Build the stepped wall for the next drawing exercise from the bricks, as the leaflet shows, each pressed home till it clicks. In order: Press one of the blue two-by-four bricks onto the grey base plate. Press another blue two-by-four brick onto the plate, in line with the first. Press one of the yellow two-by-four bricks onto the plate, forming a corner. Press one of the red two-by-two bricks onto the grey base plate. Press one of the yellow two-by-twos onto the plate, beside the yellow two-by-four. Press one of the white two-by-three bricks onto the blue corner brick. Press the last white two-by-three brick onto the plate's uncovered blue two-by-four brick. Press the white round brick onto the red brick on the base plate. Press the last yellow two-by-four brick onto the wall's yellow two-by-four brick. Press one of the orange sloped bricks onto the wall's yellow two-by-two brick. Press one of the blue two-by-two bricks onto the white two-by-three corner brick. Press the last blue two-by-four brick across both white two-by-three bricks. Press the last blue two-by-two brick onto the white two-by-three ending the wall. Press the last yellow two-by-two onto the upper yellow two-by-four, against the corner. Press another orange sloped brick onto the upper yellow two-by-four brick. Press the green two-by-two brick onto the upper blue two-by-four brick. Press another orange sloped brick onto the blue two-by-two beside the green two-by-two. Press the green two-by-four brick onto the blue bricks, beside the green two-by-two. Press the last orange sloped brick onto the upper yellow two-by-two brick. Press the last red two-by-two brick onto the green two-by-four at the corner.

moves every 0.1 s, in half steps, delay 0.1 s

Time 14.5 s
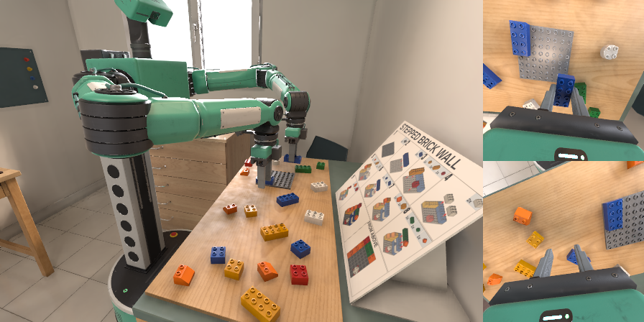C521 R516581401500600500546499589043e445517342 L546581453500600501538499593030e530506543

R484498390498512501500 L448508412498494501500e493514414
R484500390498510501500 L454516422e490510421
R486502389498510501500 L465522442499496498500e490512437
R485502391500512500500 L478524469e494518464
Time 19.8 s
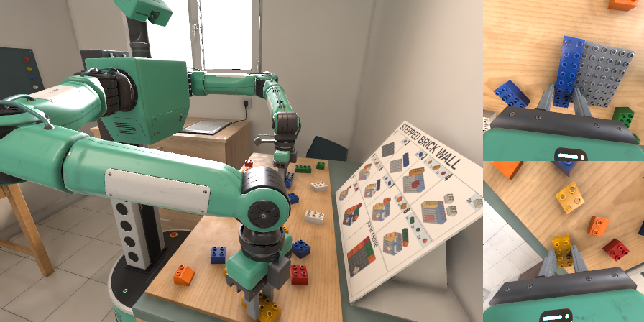C521 R507596320500600500568500573030e415521330 L536595435500600500534500594037e528515525

R497472504e504498500 L498440501e500464500
R502450515500504500500e504484500 L491426517499498498506e503454517
R509438541500514500500 L475440546499496498500e507462544
R519440572500522500500 L462462572500494500500
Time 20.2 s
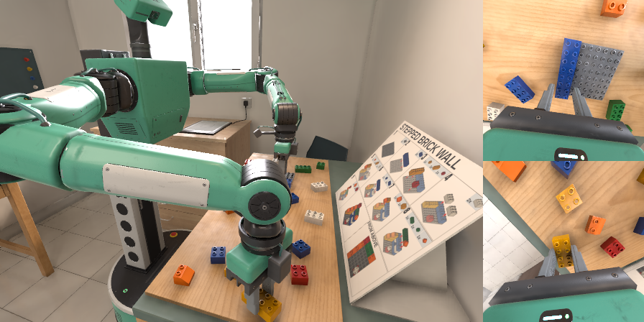C521 R507590322500600500570500571030e415518330 L535584437501600500533500594043e529507530

R526456596498526501500 L453480588501492502500
R529470605500528500500 L449492593501492502500
R531478609500528500500 L445500595500492500500
R531482609501528502500 L445504595500492500500e498492583
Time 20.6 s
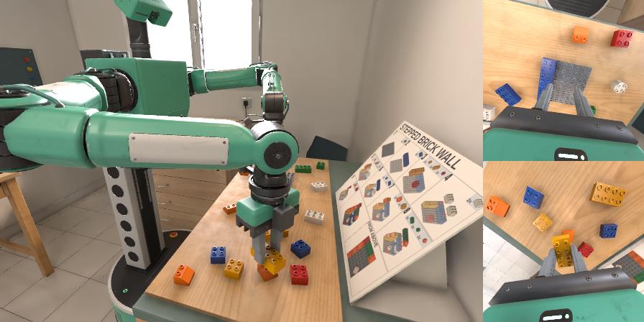C521 R513581341500600499582500557030e421517332 L525581455501600500528500596043e530504548

R531486613500528500500 L446508597500492500500e495494581
R531490613502528499500 L446514597501492502500e492500580
R530494611502528499500 L445518595501492502500e489506575
R532496610500528500500 L452524582501492502500
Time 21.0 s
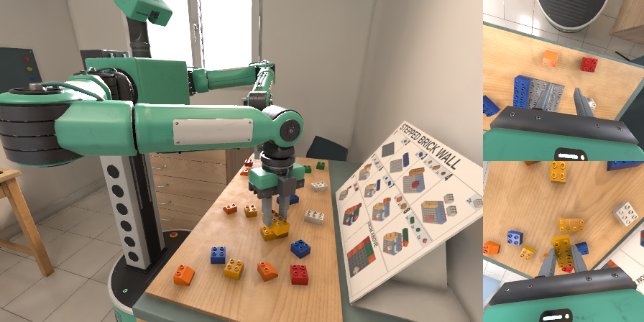C521 R519579364500600500592500539030e433516336 L514583474501600500523500597043e529503565

R532496610500528500500e570500534 L465528561500494500500
R532498610500528500500e569498537 L479526537500496500500
R532500610502528499500 L491512517
R532502610502528499500
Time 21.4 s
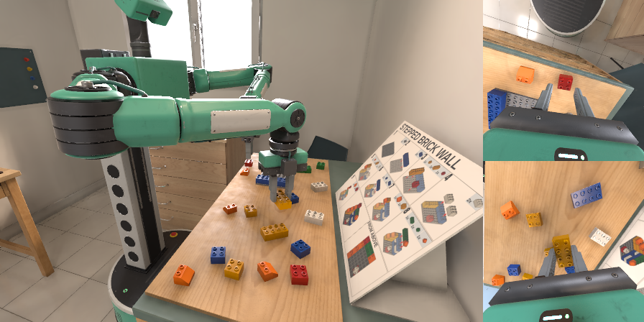C521 R526579387500600499598500519030e447516343 L508588485501600500519500598043e527506572

R531500609502528499500
R529504610500528500500
R531506609500528500500
R531506609500528500500
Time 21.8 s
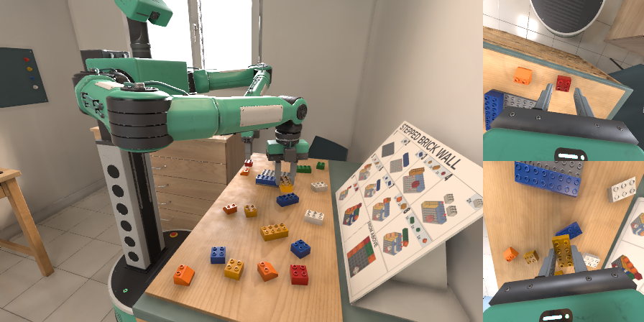C521 R533580409499600500600501499030e462518355 L508588485500600500519500598043e527505572

R531508609500528500500
R531510609501526497500
R531514609501526497500
R526518596500526500500e552506576
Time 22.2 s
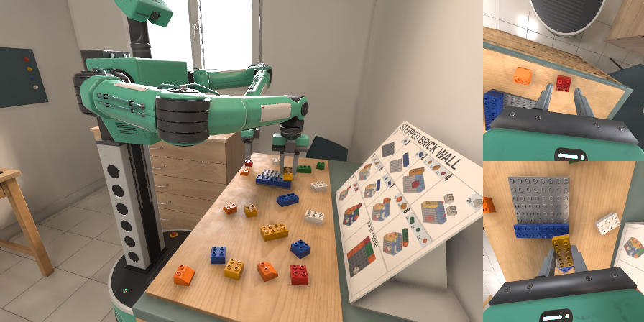C521 R540582429499600500598500482030e472520366 L508588485500600500519500598043e527505572

R519522574500522500500e541508564
R511518544501514497500e521514538
R504514519
R499506503 L496498497
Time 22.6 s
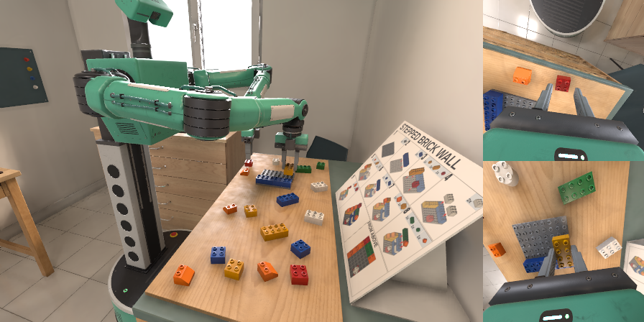C521 R544586445500600499594500467030e480522379 L508588486500600500519500598043e527505572

hold
hold
hold
hold
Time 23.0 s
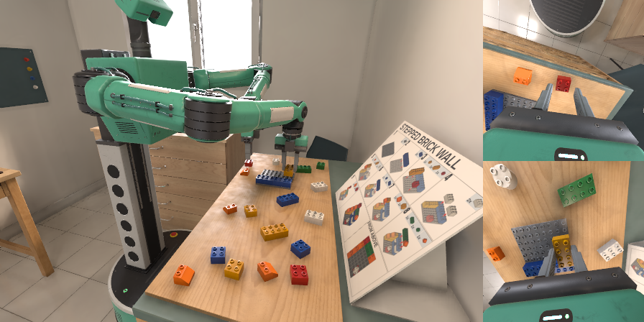C521 R545587446500600500594500466030e480522379 L508588485500600500519500598043e527505572

hold
R495498496 L498498497
hold
hold
hold
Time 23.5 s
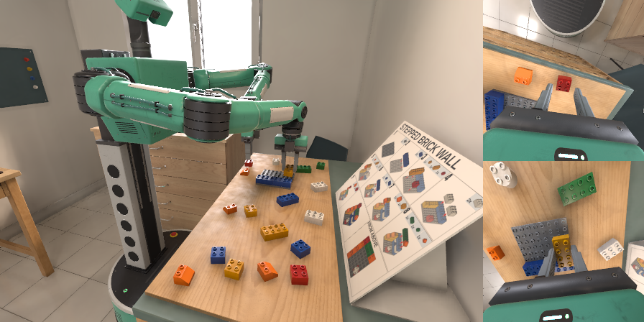C521 R544587445500600500594500467030e480522379 L508588485500600500519500598043e527505572

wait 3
R499502498
R500506496498502501500
R498514497
R497520499500500500500
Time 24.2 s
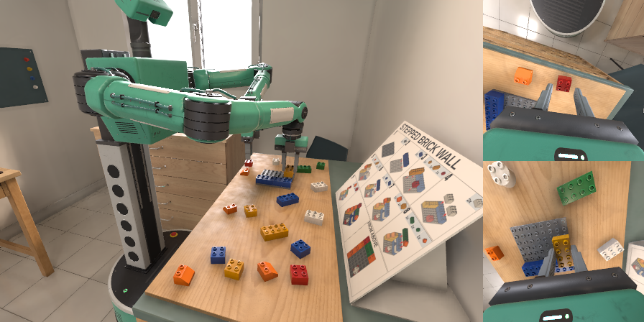C521 R545588445500600499594500466030e480523379 L508588485500600500519500598043e527505571

R497518499
R496512497
R496506497
R497504499
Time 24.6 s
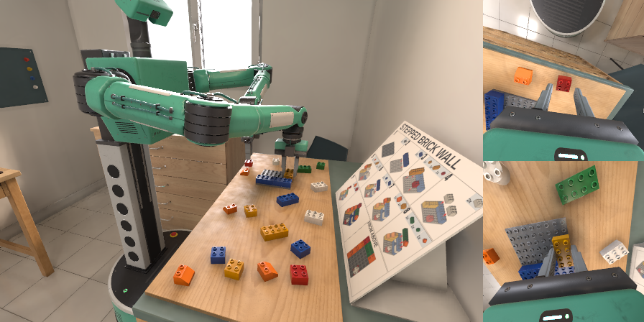C521 R544592445500600499594500466030e480525379 L508588485500600500519500598043e527505571

R498504501
R498508501 L498500501
R497512499 L498508501
R499516498 L497520502
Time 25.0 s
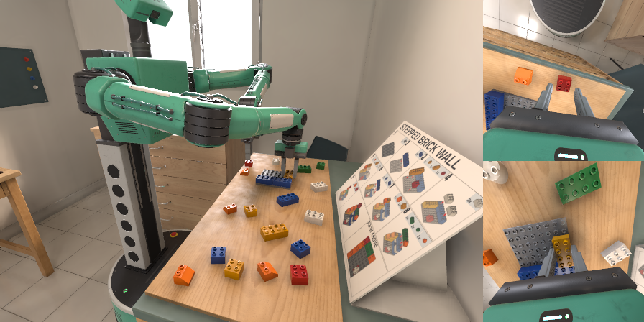C521 R544593445500600499594500466030e480525379 L508588485500600500519500598043e527505572

R499524498 L497530499500502500500
R499526498 L499534498
R499528498 L502528499
R499522498 L502518499500500500460
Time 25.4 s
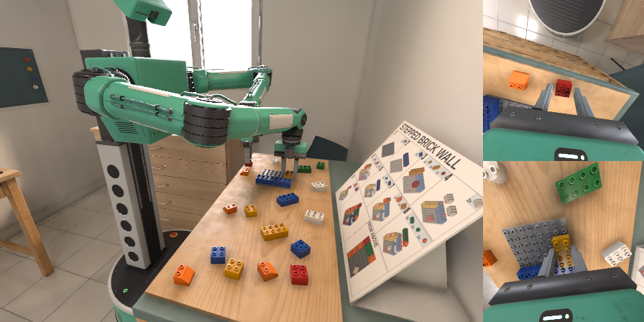C521 R544594445500600499594500466031e480526380 L507594485501600500520500598043e528510571

R499510498 L500508500500500500460
R499500498 L500502500500500500464
R497498499 L500500500
R497498499
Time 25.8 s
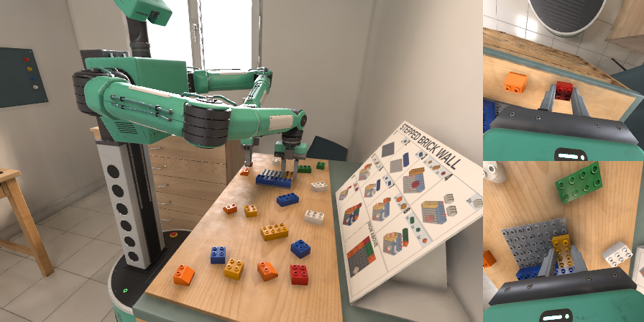C521 R544594445500600499594500466030e480526379 L508596485500600500520500598030e528510571

hold
hold
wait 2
R497498499500500500510
R497498499500500500507
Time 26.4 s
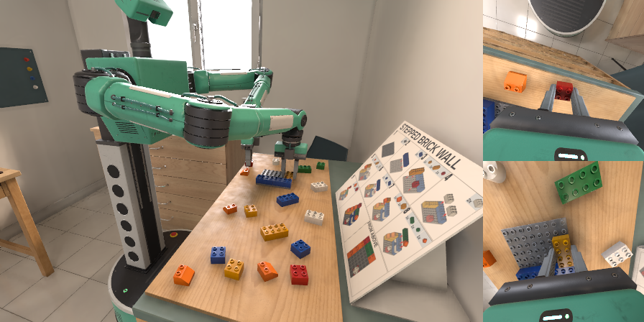C521 R544594445500600499594500466036e480526379 L508596485500600500520500598030e528510571

hold
hold
R498484501
R498460501
